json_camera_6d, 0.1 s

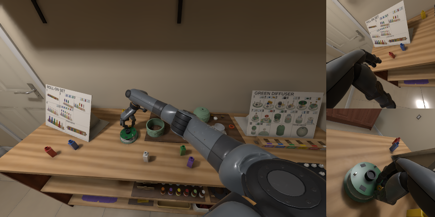R -223 115 742, 0 79 61, -91 25 -33, 19, tips 17 28 124, 25 64 124, 6 64 124, -13 40 66. L -548 207 255, -1 79 61, 43 56 -71, 96, tips 17 13 122, 29 -106 123, 6 -107 125, -18 -107 121. Base. Head -25 38. Camera 612, 0 -79 -62
{"right": {"position": [-0.223, 0.115, 0.742], "rotation": [0.419, 0.556, -0.718, -0.908, 0.255, -0.333], "gripper": 0.019, "thumb": [0.017, 0.028, 0.124], "index": [0.025, 0.064, 0.124], "middle": [0.006, 0.064, 0.124], "ring": [-0.013, 0.040, 0.066]}, "left": {"position": [-0.548, 0.207, 0.255], "rotation": [0.905, -0.255, 0.341, 0.426, 0.556, -0.714], "gripper": 0.096, "thumb": [0.017, 0.013, 0.122], "index": [0.029, -0.106, 0.123], "middle": [0.006, -0.107, 0.125], "ring": [-0.018, -0.107, 0.121]}, "base": [0.000, 0.000, 0.000], "head": [-0.440, 0.667]}

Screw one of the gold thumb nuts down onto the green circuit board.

{"right": {"position": [-0.223, 0.115, 0.742], "rotation": [0.417, 0.556, -0.719, -0.909, 0.255, -0.330], "gripper": 0.018, "thumb": [0.017, 0.029, 0.124], "index": [0.025, 0.064, 0.124], "middle": [0.006, 0.064, 0.124], "ring": [-0.013, 0.040, 0.066]}, "left": {"position": [-0.547, 0.206, 0.255], "rotation": [0.905, -0.255, 0.340, 0.426, 0.556, -0.714], "gripper": 0.096, "thumb": [0.017, 0.013, 0.122], "index": [0.029, -0.106, 0.123], "middle": [0.006, -0.107, 0.125], "ring": [-0.018, -0.107, 0.121]}, "base": [0.000, 0.000, 0.000], "head": [-0.438, 0.667]}
